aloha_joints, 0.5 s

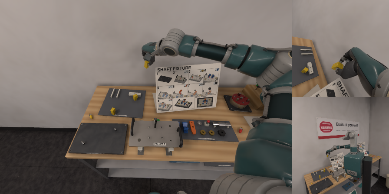R joints 105 61 -103 101 63 -42 32, 657 -233 330, 34 -4 -94, 89 33 31, 6, tips 15 32 124, 16 61 125, 7 45 63, -10 43 55, -22 42 51. Torso joints 824. Base. Head -20 47. Camera 129 -32 665, 64 -23 -73, -34 -94 0
[1.841, 1.066, -1.799, 1.756, 1.103, -0.732, 0.562, 0.06, 0.015, 0.032, 0.124, 0.016, 0.061, 0.125, 0.007, 0.045, 0.063, -0.010, 0.043, 0.055, -0.022, 0.042, 0.051, 0.824, 0.000, 0.000, 0.000, -0.349, 0.820]

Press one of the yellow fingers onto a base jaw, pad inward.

[1.995, 1.180, -1.791, 1.730, 1.320, -0.830, 0.300, 0.00, 0.017, 0.050, 0.117, 0.018, 0.043, 0.118, 0.007, 0.045, 0.063, -0.010, 0.042, 0.056, -0.021, 0.041, 0.052, 0.822, 0.000, 0.000, 0.000, -0.348, 0.820]
